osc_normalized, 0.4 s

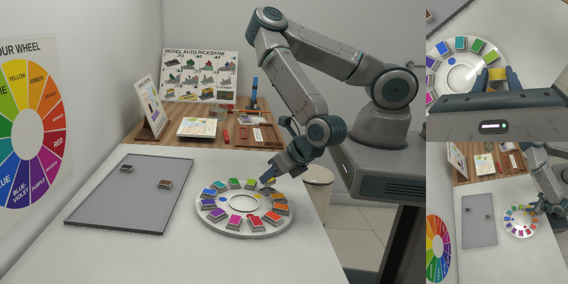R 370 150 63, 48 -40 -78, -63 -78 2, 36. Base. Camera 421 924 463, 13 -92 -37, -99 -16 4

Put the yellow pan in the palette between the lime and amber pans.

[0.006, -0.003, -0.081, 0.000, 0.000, 0.000, 0.42, 0.000, 0.000, 0.000]
